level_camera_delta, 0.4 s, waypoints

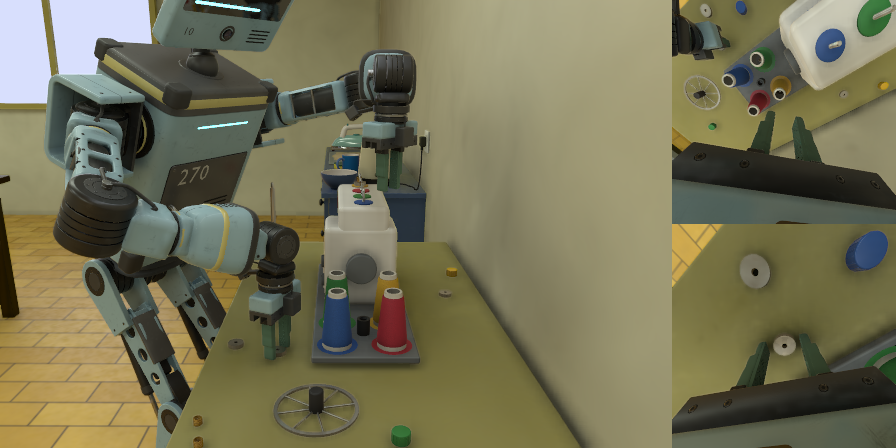R -110 502 930, 0 100 0, 42 0 91, 44. L 104 208 1044, -1 100 0, 71 0 70, 26. Base. Camera 517, 0 27 96, 100 0 0

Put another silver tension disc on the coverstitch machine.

R500500500500500500460 L500500500 B500500500
